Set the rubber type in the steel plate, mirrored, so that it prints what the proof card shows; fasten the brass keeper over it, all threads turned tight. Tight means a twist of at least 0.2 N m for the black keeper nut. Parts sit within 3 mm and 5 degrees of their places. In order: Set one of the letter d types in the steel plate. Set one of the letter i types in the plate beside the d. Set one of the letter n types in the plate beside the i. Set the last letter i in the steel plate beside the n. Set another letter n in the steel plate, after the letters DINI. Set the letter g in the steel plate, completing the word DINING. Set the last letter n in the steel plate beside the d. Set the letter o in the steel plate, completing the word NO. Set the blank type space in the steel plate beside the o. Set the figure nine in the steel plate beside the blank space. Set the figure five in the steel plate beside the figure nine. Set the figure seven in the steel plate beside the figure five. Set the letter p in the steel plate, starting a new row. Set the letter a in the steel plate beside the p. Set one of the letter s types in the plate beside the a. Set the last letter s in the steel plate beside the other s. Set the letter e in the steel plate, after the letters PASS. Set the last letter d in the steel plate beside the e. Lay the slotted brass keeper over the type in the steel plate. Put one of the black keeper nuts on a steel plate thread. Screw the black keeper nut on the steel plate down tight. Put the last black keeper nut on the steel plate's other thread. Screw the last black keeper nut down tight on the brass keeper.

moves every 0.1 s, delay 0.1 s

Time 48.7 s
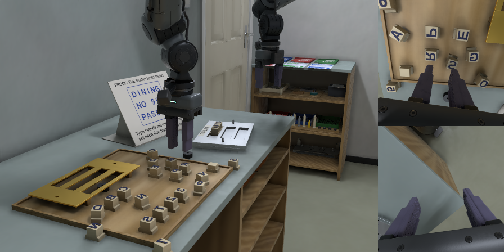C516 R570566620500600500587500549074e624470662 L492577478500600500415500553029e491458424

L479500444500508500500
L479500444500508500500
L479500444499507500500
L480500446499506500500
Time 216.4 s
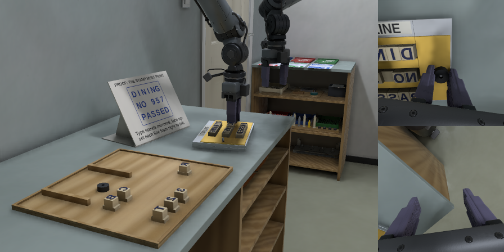C516 R577566627500600500587500549074e631470669 L534585571500600500554500584025e500471523

L499500500500555500500e500497502
L499500500500555500500e500498502
L500500500500555500500e500500500
L500500500501555500500e500500500
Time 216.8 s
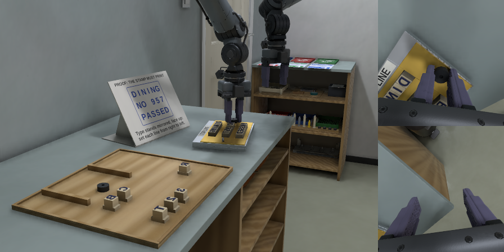C516 R577566627500600500587500549074e632470669 L534585571500600500599500517025e500469525

L500500501501555500500e500502498
L500500500500555500500e500501499
L500500500500555500500e500499501
L500500500500555500500e500499501
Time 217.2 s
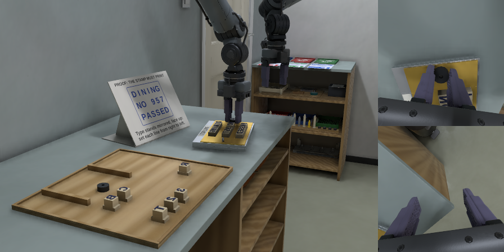C516 R577566627500600500587500549074e631470669 L534585571500600500579500439025e500469524

L500500500500555500500e500500500
L500500500500551500510e501498503
L500500500500532500507
hold
